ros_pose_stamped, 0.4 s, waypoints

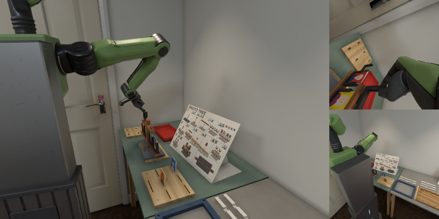R 400 -416 238, 10 -57 -82, 99 13 4, 0, tips 15 36 124, 16 54 126, 6 44 65, -10 38 58. Base. Camera -697 -326 558, 94 -20 -28, -21 -98 -3
pose: {position: {x: 0.4000, y: -0.4161, z: 0.2383}, orientation: {x: 0.634, y: 0.711, z: -0.186, w: 0.239}}
gripper: {position: 0.0000}
thumb: {thumb_x: 0.0147, thumb_y: 0.0358, thumb_z: 0.1243}
index: {index_x: 0.0162, index_y: 0.0541, index_z: 0.1258}
middle: {middle_x: 0.0063, middle_y: 0.0441, middle_z: 0.0646}
ring: {ring_x: -0.0098, ring_y: 0.0381, ring_z: 0.0583}
base: {forward: 0.0000, left: 0.0000, turn_left: 0.000}

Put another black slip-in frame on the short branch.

pose: {position: {x: 0.4009, y: -0.4171, z: 0.2307}, orientation: {x: 0.634, y: 0.713, z: -0.189, w: 0.232}}
thumb: {thumb_x: 0.0169, thumb_y: 0.0509, thumb_z: 0.1194}
index: {index_x: 0.0191, index_y: 0.0393, index_z: 0.1201}
middle: {middle_x: 0.0062, middle_y: 0.0440, middle_z: 0.0647}
ring: {ring_x: -0.0098, ring_y: 0.0385, ring_z: 0.0583}
